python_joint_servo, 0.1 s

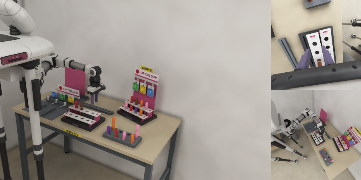R joints -30 97 88 122 83 88 -2, 585 -214 180, 0 0 -100, -100 0 0, 35. Torso joints 670. Base. Camera -721 -1113 948, 84 38 -39, 44 -89 8
arm.servo_j([-0.520, 1.698, 1.537, 2.136, 1.441, 1.533, -0.041])
arm.gripper.move(0.035)
torso.move(0.670)
base.move(0.000, 0.000, 0.000)

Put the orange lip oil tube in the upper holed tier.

arm.servo_j([-0.324, 1.704, 1.556, 2.020, 1.443, 1.525, -0.120])
